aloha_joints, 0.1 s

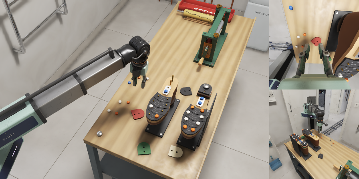R joints -43 97 165 165 0 -98 146, 622 533 165, 0 -1 -100, 97 -22 0, 29. Torso joints 623. Base. Camera 740 -410 1210, -10 65 -75, 99 13 -1
[-0.752, 1.698, 0.165, 0.165, -0.006, -1.704, 2.548, 0.30, 0.623, 0.000, 0.000, 0.000]

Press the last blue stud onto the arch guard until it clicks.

[-0.832, 1.644, 0.173, 0.173, -0.001, -1.646, 2.593, 0.30, 0.623, 0.000, 0.000, 0.000]
